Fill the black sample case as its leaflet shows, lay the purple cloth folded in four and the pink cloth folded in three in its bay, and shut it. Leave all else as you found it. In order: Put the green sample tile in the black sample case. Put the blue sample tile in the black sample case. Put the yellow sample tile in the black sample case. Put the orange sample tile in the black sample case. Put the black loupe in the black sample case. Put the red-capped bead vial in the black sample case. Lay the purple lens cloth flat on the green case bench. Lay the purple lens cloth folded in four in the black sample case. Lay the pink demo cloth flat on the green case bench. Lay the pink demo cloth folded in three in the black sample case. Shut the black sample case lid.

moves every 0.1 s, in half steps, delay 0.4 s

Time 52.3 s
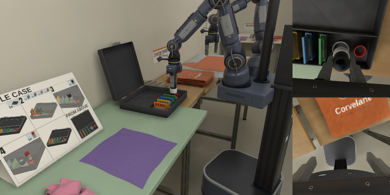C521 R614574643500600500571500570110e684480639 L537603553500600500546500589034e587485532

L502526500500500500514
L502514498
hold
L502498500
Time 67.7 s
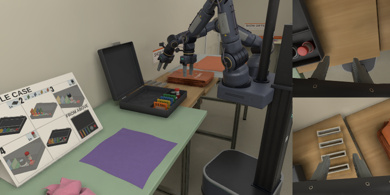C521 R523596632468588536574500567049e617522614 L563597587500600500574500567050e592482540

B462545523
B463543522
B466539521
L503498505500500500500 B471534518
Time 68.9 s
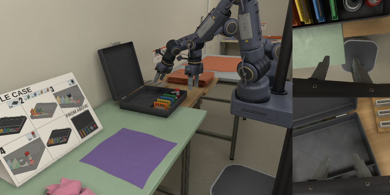C521 R514596565464588531565500576049e610522560 L560596526500600500565500576050e595482484

B497548510
B496556511
B495561512
B495564513
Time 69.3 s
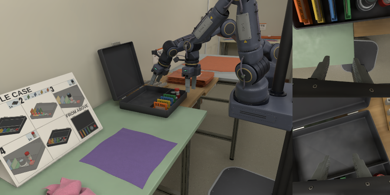C521 R508596554463588530564500577049e603522550 L554596516500600500564500577050e589482473

B495567514
B495568514
B495568514
B494568514
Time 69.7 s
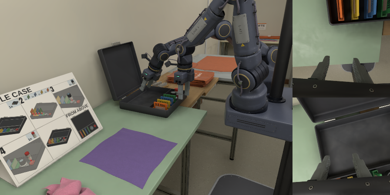C521 R493596529462588529561500579049e589522528 L541597492500600500561500579050e578482451

B495565513
B495561512
B496556512
B496550510
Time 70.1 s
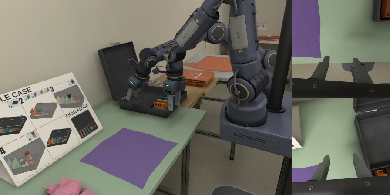C521 R477596496461588528558500582049e573522500 L526596462500600500557500582050e565482422

B497543509
B497536508
B498528506
B499518503
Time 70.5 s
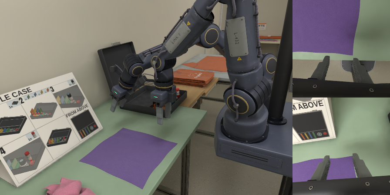C521 R463596466460588526554500584049e559522473 L514597434500600500554500584050e554482396

B499509502
hold
hold
hold
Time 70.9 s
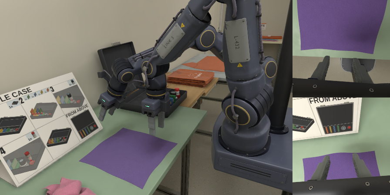C521 R456596448459588525552500585049e551522457 L507597416500600500552500585050e548482380

hold
R502520500 L502520500
R502542502 L502544502
R499564506 L500566502
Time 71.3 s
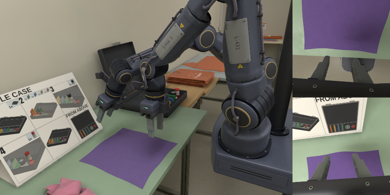C521 R455596446459588525552500585049e550522455 L507596415500600500552500585050e548482377

R499574504 L500576502
R502578502 L502578502
R502572502 L502574502
R500556502 L502560500
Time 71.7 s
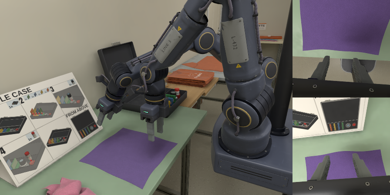C521 R455601446459588525552500585049e549524454 L506601414500600500552500585050e544483381

R500542502 L502544500
R502528502 L502530500
R504520501 L502520500
R504510501 L503512503
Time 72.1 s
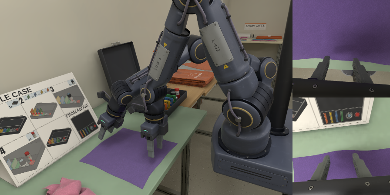C521 R454618446459588525552500585049e546533453 L506619415501600500552500585050e530488393

R504506501
hold
R504506501500500498490 L502504500500502500490
hold
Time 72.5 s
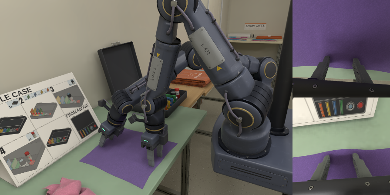C521 R454625447459588525552500585049e545537452 L506626415500600500552500585050e523493399

hold
hold
hold
hold
